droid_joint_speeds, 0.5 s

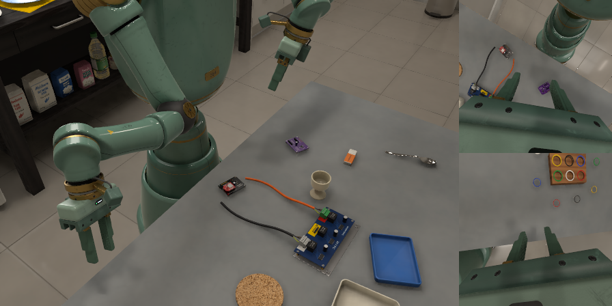R joints 39 -7 74 115 117 123 41, 327 -549 121, 31 -23 -92, 19 -94 29, 36. L joints 89 29 -92 116 121 -87 129, 339 30 231, -19 -26 -95, -34 92 -18, 61. Torso joints 392. Base. Camera 825 -781 798, -47 59 -66, 78 62 1

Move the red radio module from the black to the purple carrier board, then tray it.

[-0.31, 0.02, -0.05, 0.19, -0.02, 0.83, -0.71, 0.67, -0.37, -0.02, 0.05, -0.20, -0.20, 0.44, 0.11, 0.44, 0.000, 0.000, 0.000, 0.000]
